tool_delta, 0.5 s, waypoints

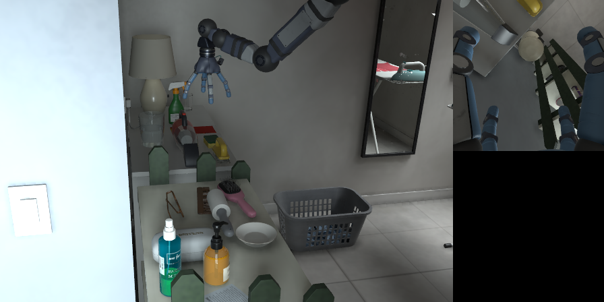R -66 472 1825, 0 100 0, 21 0 -98, 150, tips 0 -86 147, 86 0 147, 0 86 147, -86 0 147. Base. Camera 1668, 1 36 93, 100 -2 0

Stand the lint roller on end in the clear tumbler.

R501501501 B458596500
